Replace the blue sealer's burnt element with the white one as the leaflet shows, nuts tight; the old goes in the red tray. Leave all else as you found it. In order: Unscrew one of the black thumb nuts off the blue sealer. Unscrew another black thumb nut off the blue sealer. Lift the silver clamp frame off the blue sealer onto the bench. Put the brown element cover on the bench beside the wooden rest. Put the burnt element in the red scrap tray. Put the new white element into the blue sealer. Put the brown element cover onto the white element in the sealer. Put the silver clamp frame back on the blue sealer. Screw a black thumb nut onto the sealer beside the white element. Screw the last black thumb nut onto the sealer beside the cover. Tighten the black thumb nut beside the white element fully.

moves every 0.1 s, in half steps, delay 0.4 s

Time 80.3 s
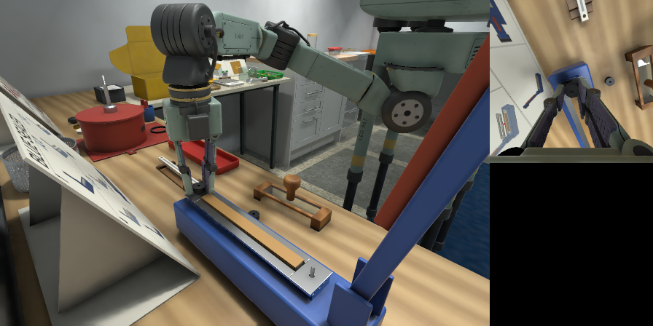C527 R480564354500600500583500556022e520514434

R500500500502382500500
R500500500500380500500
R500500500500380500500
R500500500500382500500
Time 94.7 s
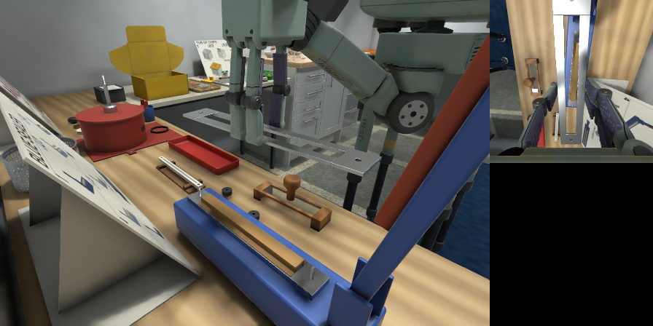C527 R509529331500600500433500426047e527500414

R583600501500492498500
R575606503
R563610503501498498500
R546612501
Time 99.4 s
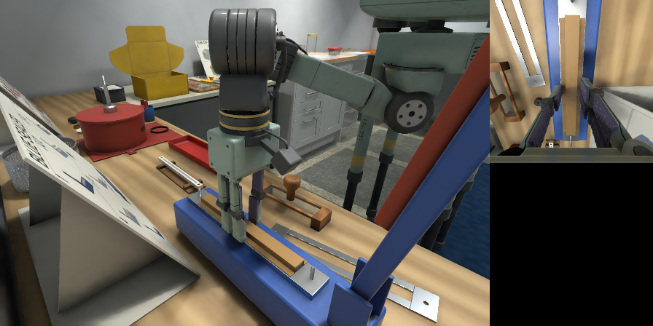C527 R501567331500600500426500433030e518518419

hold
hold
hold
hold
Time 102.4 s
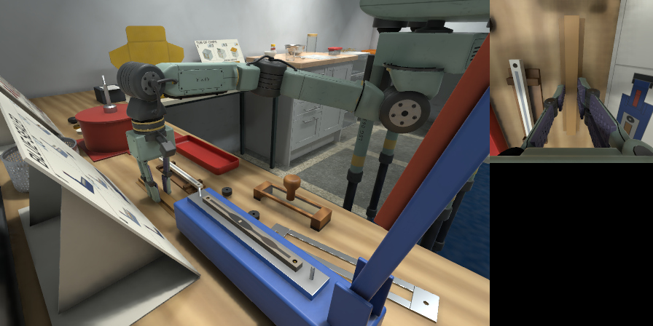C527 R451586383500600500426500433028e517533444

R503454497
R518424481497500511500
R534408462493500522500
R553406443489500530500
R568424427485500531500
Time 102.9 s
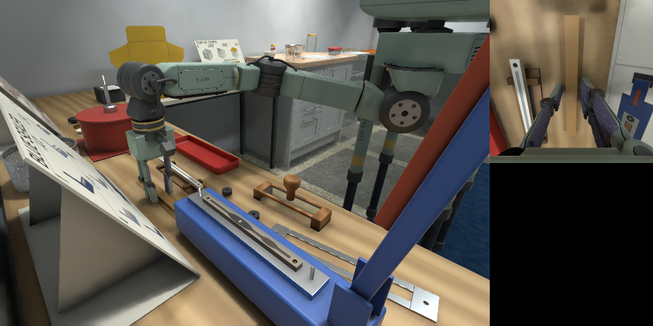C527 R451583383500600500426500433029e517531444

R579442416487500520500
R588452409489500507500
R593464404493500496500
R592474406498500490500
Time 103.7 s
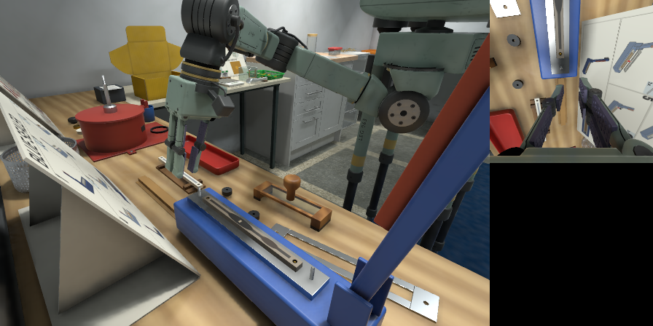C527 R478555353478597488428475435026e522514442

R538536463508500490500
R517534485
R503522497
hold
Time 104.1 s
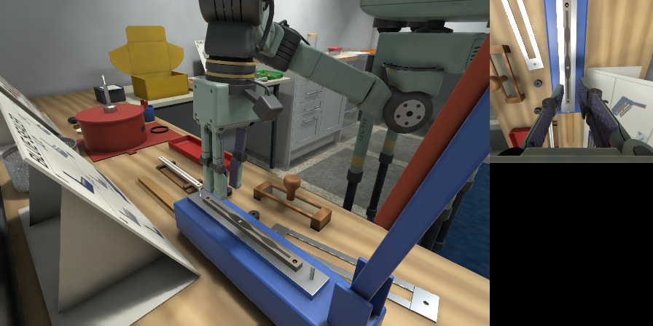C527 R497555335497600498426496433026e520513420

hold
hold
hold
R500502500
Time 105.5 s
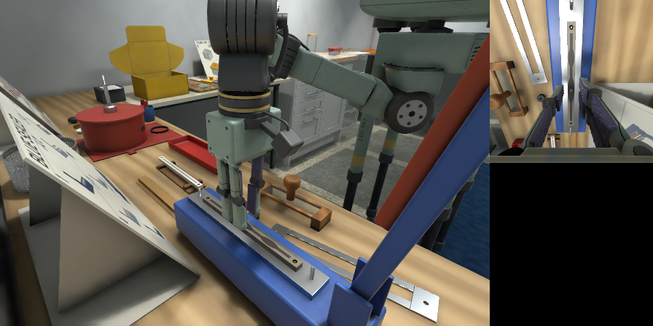C527 R500562331500600500426500433026e519516419

R500516500
R500510500
hold
hold
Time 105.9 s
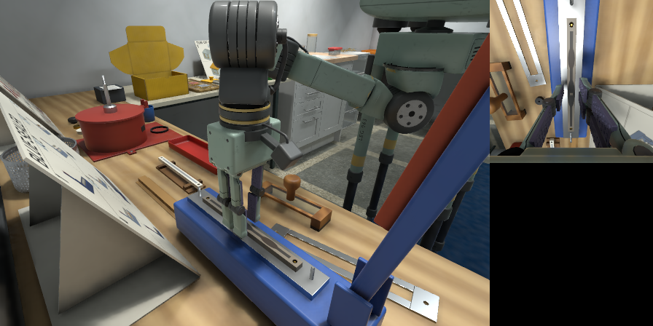C527 R501566331500600500426500433026e518518419

R500500500500500498483
hold
R500500500500500500500
hold
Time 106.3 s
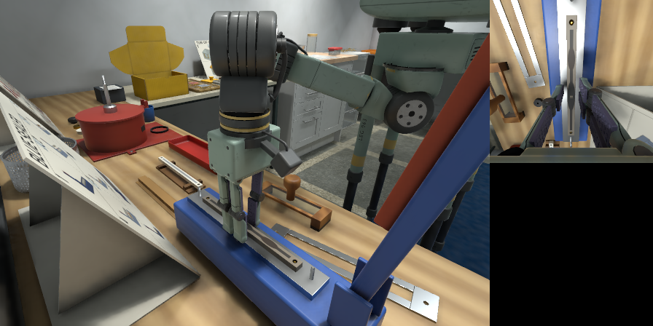C527 R501567331500600500426500433026e518518419

hold
hold
hold
hold
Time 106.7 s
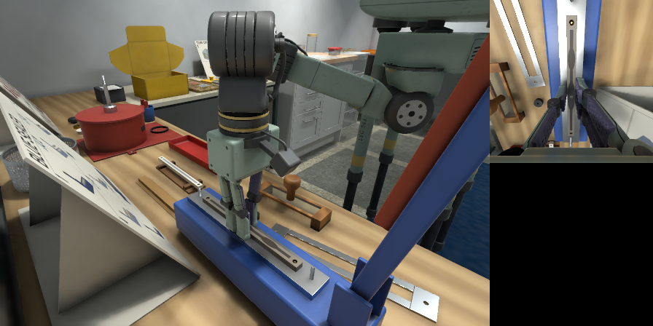C527 R501567331500600500426500433013e518519419

hold
hold
R500498500
hold
R500498500
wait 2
R500480502
R498462507
R490452532495500505500
R480456559491500513500
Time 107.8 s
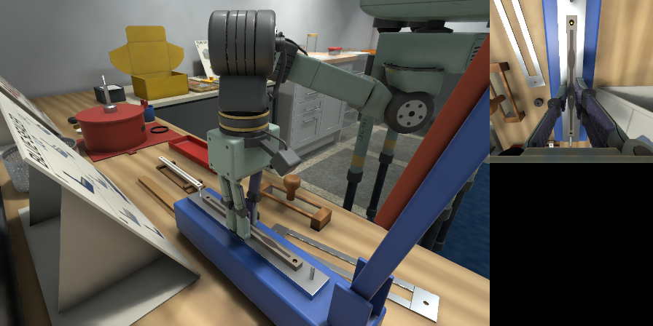C527 R501567331500600500426500433013e518518419

R471468580482500525500
R467484589476500537500e513522639
R465496589474500544500e520538643
R465500588477500547500e535534638
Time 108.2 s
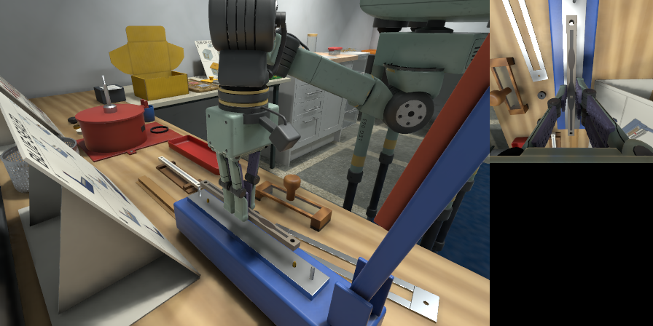C527 R498558338495600496426494433013e519514427

R465504596485502545500
R465508604493502539500
R461514613505504526500
R461516620514504513500
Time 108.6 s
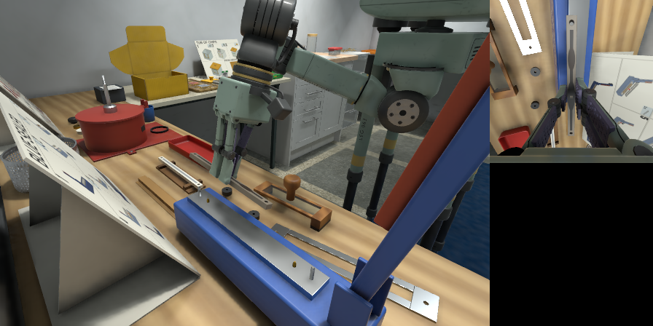C527 R491556357465591480433460437013e525519457

R461518620516504504500
R461522622517506502500
R461524622520506489500
R465524614520504474500
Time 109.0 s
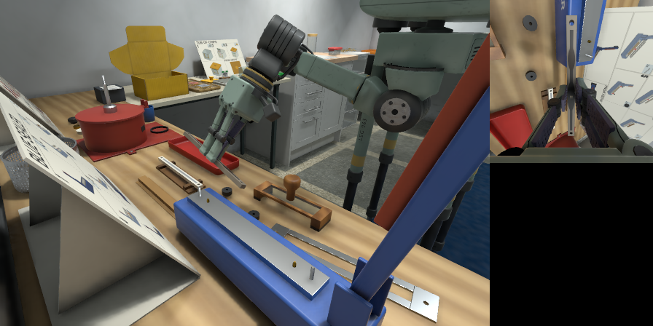C527 R484559381446582481442448438013e537524479

R470522601517502461500
R474522591514502451500
R477522586511500446500e480492480
R476526585505500449500e478498479
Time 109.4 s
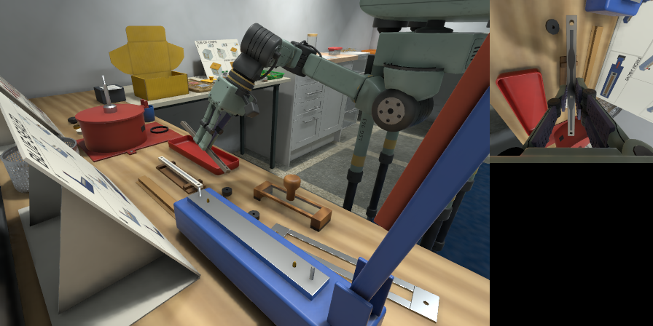C527 R476564406453588494436461433013e547526488

R476530583502500460500
R478534574502500475500
R485534547501500489500
R492528525
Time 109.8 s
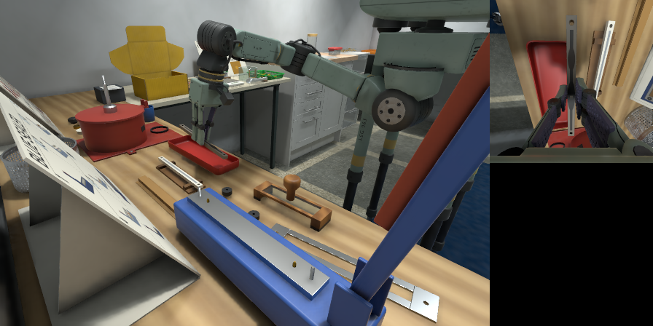C527 R471569425488599500428491432013e543525485

R497518511
hold
hold
hold
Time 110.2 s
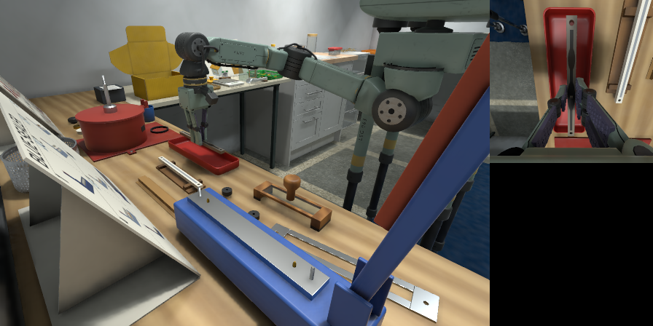C527 R467576437501600500427500432013e542529485

hold
R499510502
R497522505
R495530505
R497530503
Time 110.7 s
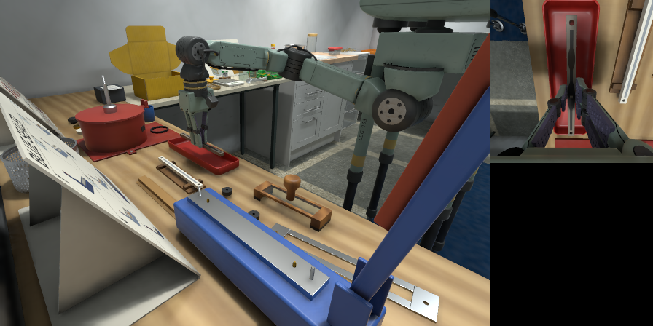C527 R467576437500600500427500432013e542529486

R499530502
R500526500500500500512
R500514500
R500504500
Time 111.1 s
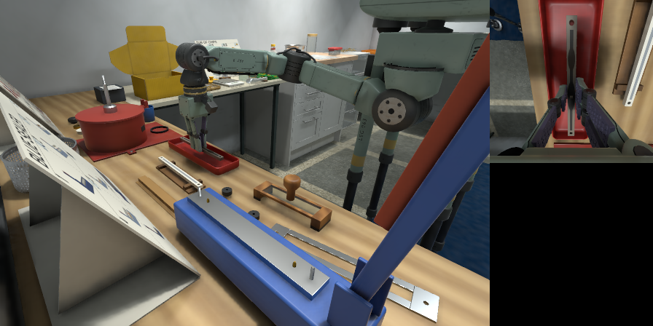C527 R467582438500600500427500432013e542532486

hold
hold
hold
R500484500
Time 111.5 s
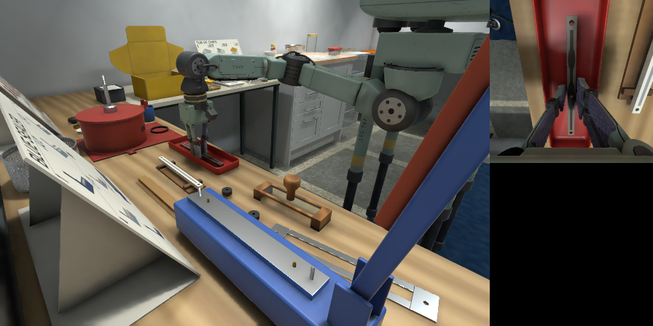C527 R466585438500600500427500432025e542534487

R500466498
R498450492500500500503
R496446483
R487450450500502500500
R477462417
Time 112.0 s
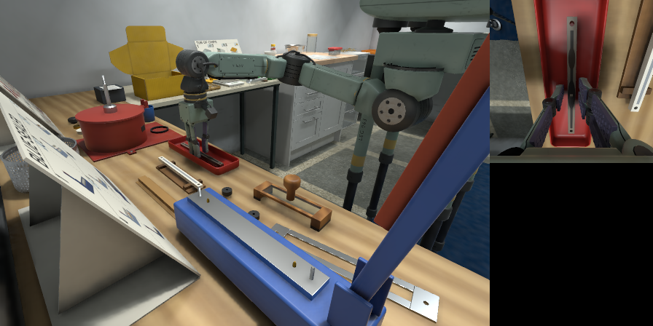C527 R466582438500600500427500432025e542532486

R469480396500502500500
R468496391500504500500
R474514408
R479526425
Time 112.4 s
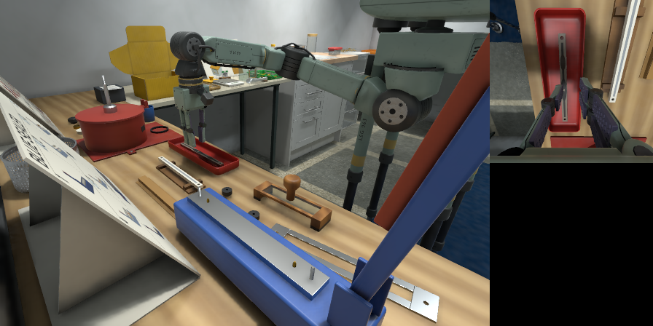C527 R464572428500600500426500432028e537527479

R487532458
R496530483
R499520496
hold
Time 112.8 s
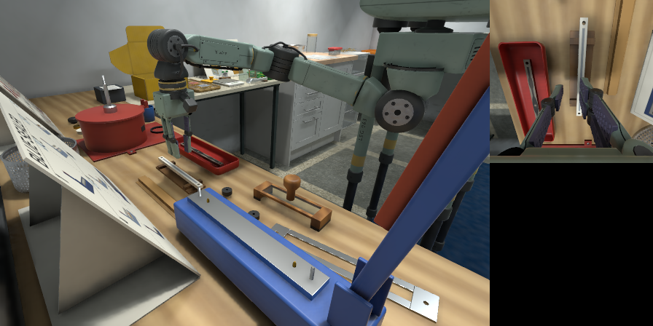C527 R458574408501600500425501433028e526527464

hold
hold
hold
R500510500
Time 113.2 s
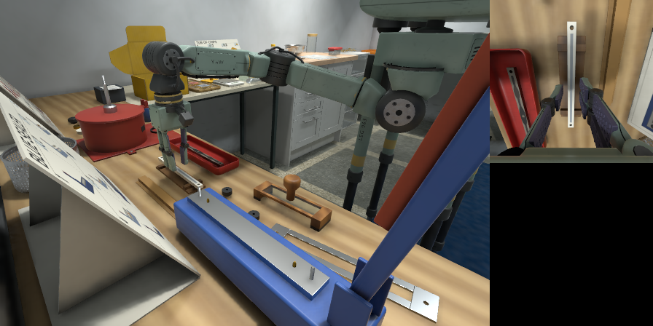C527 R457578406500600500425500434028e525529463

R500520500
R500524502
R500520500
R500512500
hold
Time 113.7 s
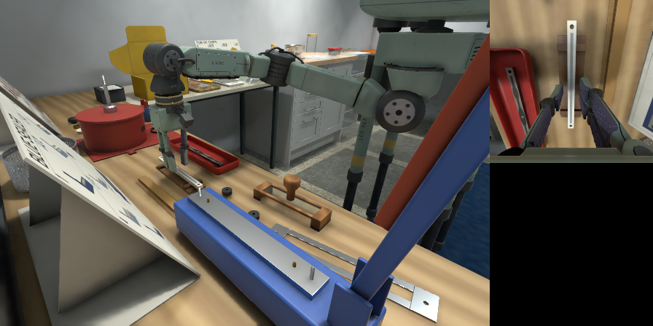C527 R457580406500600500425500434028e525530464

hold
R500500500500500500481
hold
hold
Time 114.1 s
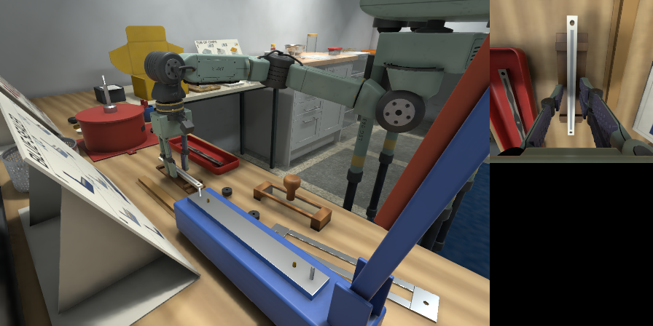C527 R457583406500600500425500434028e525531464

hold
hold
hold
hold
hold
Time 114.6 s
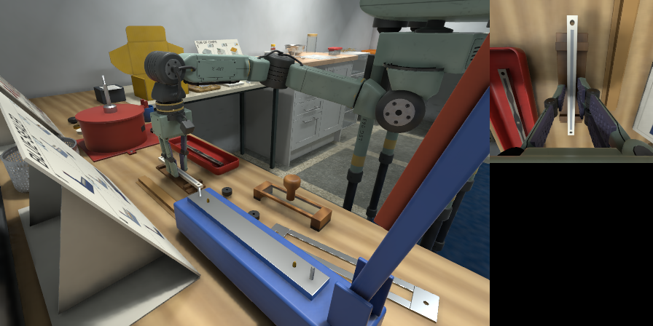C527 R457583406500600500425500434014e525531464

R500478500
R501450498501500504500
R505420488499500519500
R511406479496500534500
R517412469492500548500
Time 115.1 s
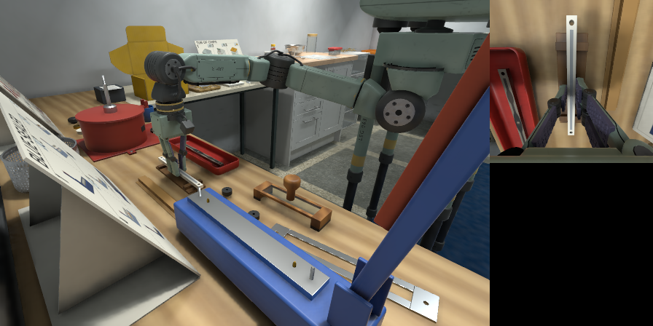C527 R457583406500600500425500434013e525531464

R520426458489500552500
R527440444485500553500
R537446428480498551500
R551458408480496534500
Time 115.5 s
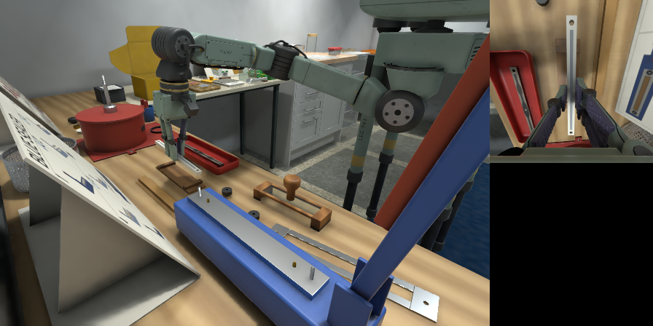C527 R458566403482598498426486434013e532521470

R561470393481494515500
R569486383484494502500
R569496383486494493500e461498444
R568504388493494479500e443520422
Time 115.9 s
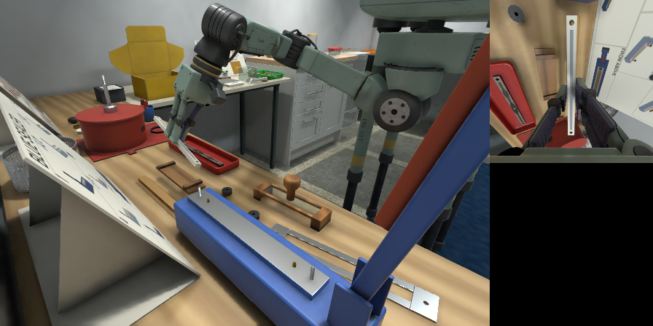C527 R465553390447584488439452437013e538516476

R562510397501496465500e437524400
R557514409513498453500e447504383
R552512423522498451500e461488372
R549514427527498452500
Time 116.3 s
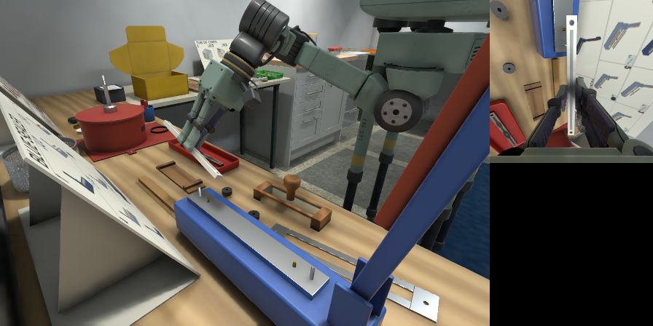C527 R479550365448582477441446440013e530516463

R551518425529498453500
R548530428523500467500
R538536441513500484500e497504422
R522538465505500495500e499504465
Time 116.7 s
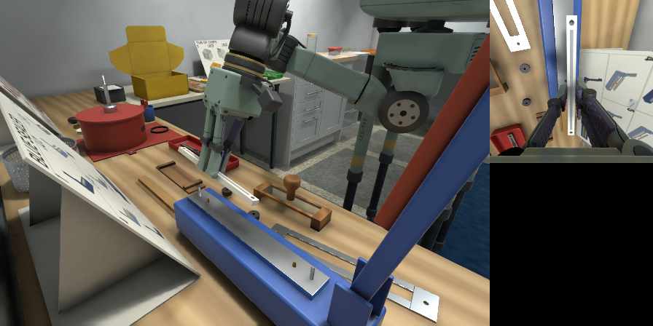C527 R491553346479597486428475435013e520516437

R507534488e496508493
R500522500e496510507
Re499502502
hold
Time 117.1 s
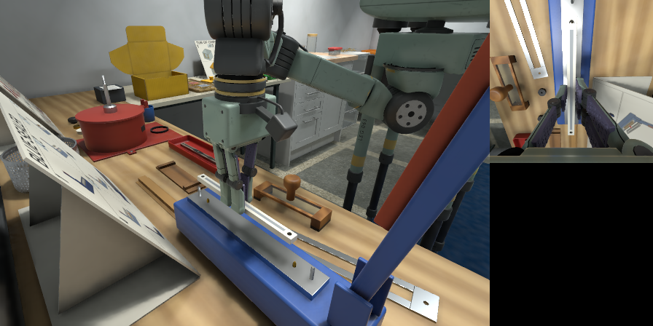C527 R500560332500600500426500433013e518517418

hold
hold
R500504500500500498500
R500508498
